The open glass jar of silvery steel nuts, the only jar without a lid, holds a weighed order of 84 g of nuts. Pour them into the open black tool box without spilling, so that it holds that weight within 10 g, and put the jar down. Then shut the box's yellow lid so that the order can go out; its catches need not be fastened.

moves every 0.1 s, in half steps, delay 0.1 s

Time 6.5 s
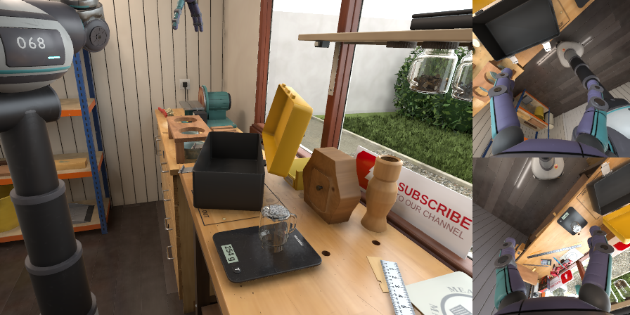C522 R454473377500600500546500589083t500450596i508549597m492549597e405451364 L469491449500600500454500411083t500550596i508451597m492451597e419440426

hold
R500504500 L500504500
R500516500e500516500 L500516500e500516500
R498532499e500534500 L500532500e500534500
R497544500e498542499 L500544500e500544500
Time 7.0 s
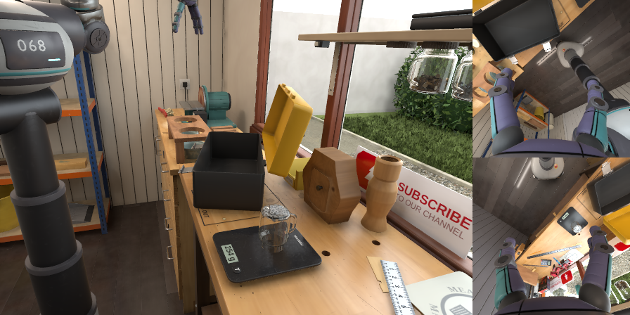C522 R455476377500600500546500589083t500450596i508549597m492549597e405452364 L469494449500600500454500411083t500550596i508451597m492451597e419441426

R499552502e495540494 L500552500e501544498
R500548500e498540496 L497548500e500542500
R498542499e498540499 L498542499e500540500
R500540500e500540500 L500540500e500540500
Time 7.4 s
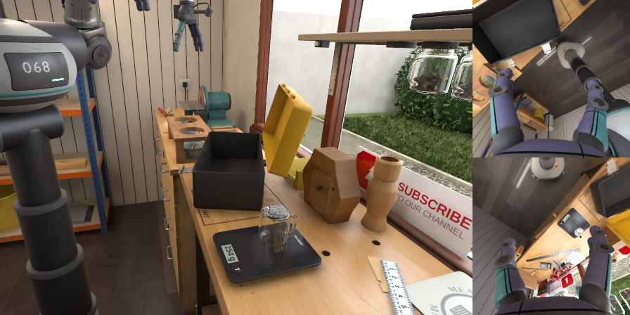C522 R454487377500600500546500589083t500450596i508549597m492549597e404461363 L469504449500600500454500411083t500550596i508451597m492451597e419451426

R500538500e500540500 L500538500e500540500
R500538500e500540500 L500538500e500540500
R499536502e500540500 L500536500e500540500
R499528502e503542507 L499528502e497538500
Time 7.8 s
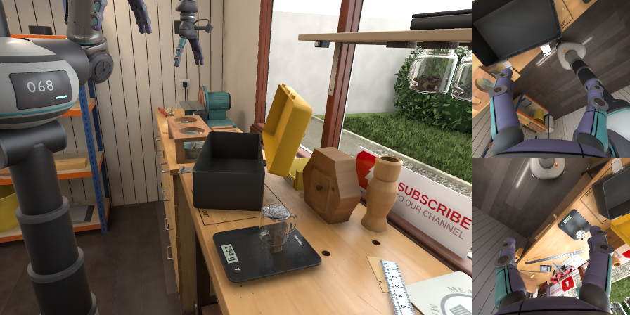C522 R454495377500600500546500589083t500450596i508549597m492549597e404470363 L469513449500600500454500411083t500550596i508451597m492451597e419460426

R498514499e504532508 L499514502e497526500
hold
R500500500
L498500499
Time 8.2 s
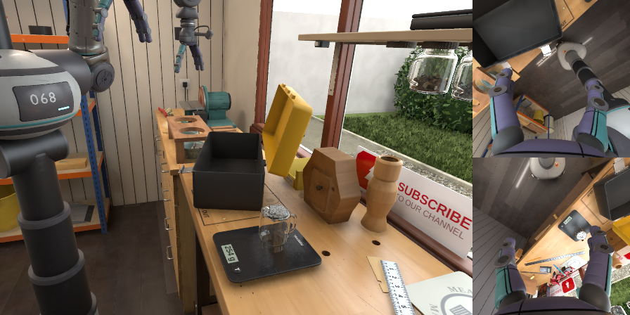C522 R454498377500600500546500589083t500450596i508549597m492549597e405477364 L469516449500600500454500411083t500550596i508451597m492451597e419465426

hold
hold
L505506493505504496500
L513512485514510490500
L526526470524518480500
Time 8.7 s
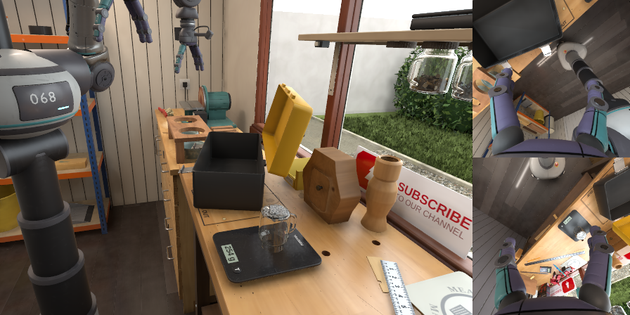C522 R454498377500600500546500589083t500450596i508549597m492549597e405476364 L470516448501600502453502412083t500550596i508451597m492451597e419466425

L540540457534526470500e483512466
L548554446534532463500e484506484
L553562439525536459500e497504490
L554568438510534458500e517504500
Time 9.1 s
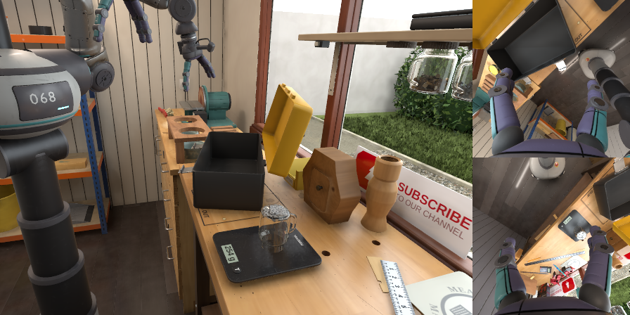C522 R454498377500600500546500589083t500450596i508549597m492549597e405476364 L477523441519596519443527422083t500550596i508451597m492451597e416468419

L554572438496532460500e537506507
L551576438483528466500
L549578442469522471500
L545582446460514477500
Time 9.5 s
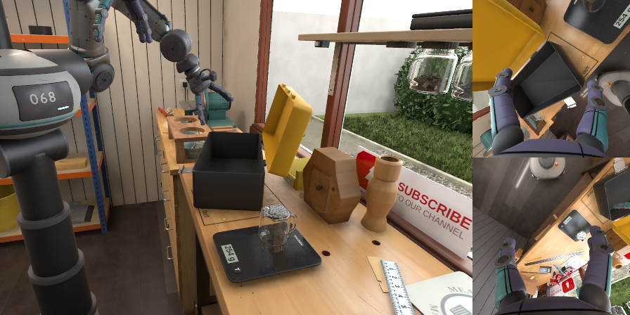C522 R454498377500600500546500589083t500450596i508549597m492549597e405476364 L490540426553584511437548439083t500550596i508451597m492451597e424470420

L544586448453508479500
L542588449448502480500
L537588448446496483500
L533590450444492482500e592618553
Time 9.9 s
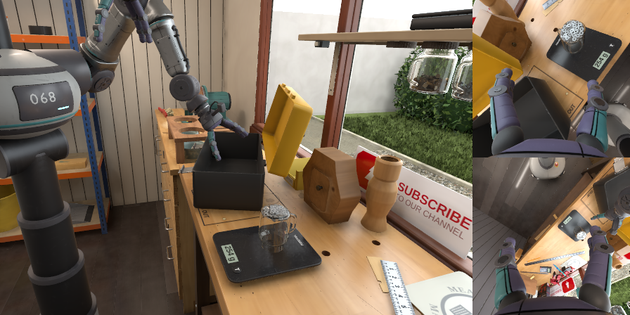C522 R454498377500600500546500589083t500450596i508549597m492549597e405476364 L499557415564575484439538431083t500550596i508451597m492451597e448479434

L531592453445488481500
L527592455448486480500
L522588459456486479500
L515572469467490481500
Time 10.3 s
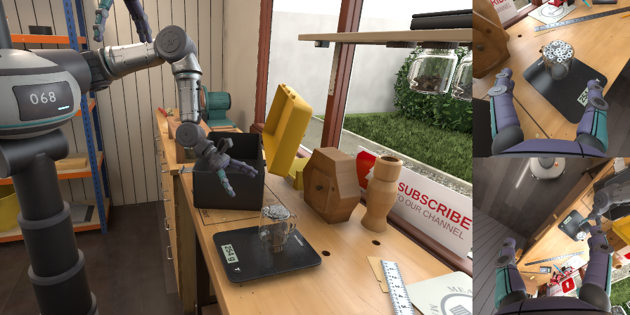C522 R454498377500600500546500589083t500450596i508549597m492549597e405476364 L507579402577550461449511415083t500550596i508451597m492451597e464507442

L506550477478494487500
L503526490489496492500
hold
L498502499
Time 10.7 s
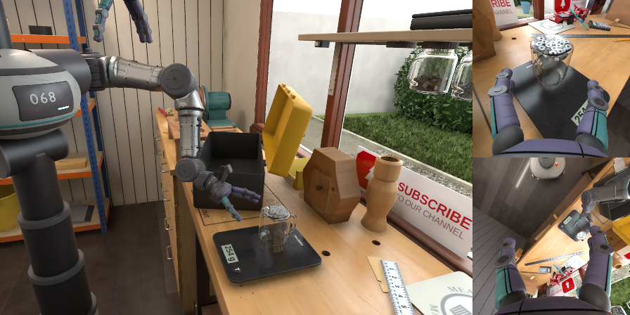C522 R454498377500600500546500589083t500450596i508549597m492549597e405476364 L510590397584534458455500411083t500550596i508451597m492451597e465525439

hold
hold
hold
L504502498
L512504494
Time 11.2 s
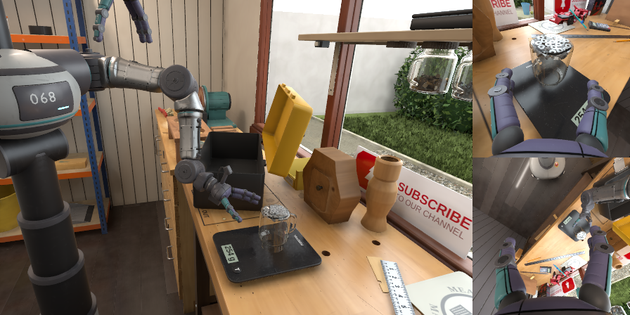C522 R454498377500600500546500589083t500450596i508549597m492549597e405476364 L510590397584534458455500411083t500550596i508451597m492451597e465526438

L524508487
L533510484
L540514482
L542516479
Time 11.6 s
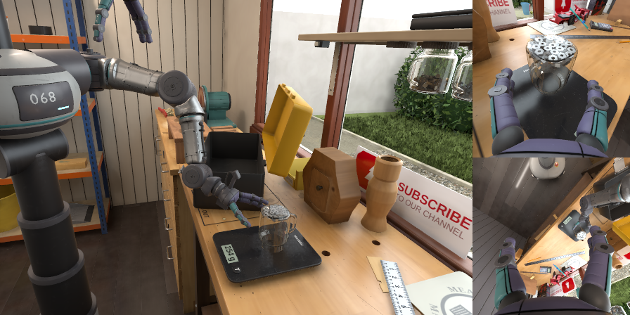C522 R454498377500600500546500589083t500450596i508549597m492549597e405476364 L516592394584534458455500411083t500550596i508451597m492451597e464529436

L539516479
L536514481
L526508487
L517504493
